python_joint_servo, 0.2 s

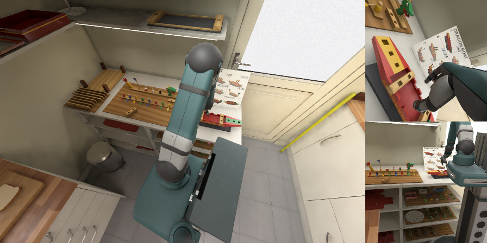R joints 90 34 124 -19 -29, 56 -508 951, -29 -11 -95, 38 -92 -1, 35, tips 15 12 125, 15 80 125, 6 43 74. Torso joints 730. Base. Head -65 55. Camera -30 107 1671, 24 -52 -82, -91 -42 0
arm.servo_j([1.572, 0.602, 2.169, -0.327, -0.500])
arm.gripper.move(0.035)
arm.move_thumb(0.015, 0.012, 0.125)
arm.move_index(0.015, 0.080, 0.125)
arm.move_middle(0.006, 0.043, 0.074)
torso.move(0.730)
base.move(0.000, 0.000, 0.000)
head.move(-1.134, 0.961)

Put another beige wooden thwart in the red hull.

arm.servo_j([1.468, 0.585, 2.207, -0.348, -0.503])
arm.gripper.move(0.024)
arm.move_thumb(0.015, 0.021, 0.125)
arm.move_index(0.015, 0.075, 0.125)
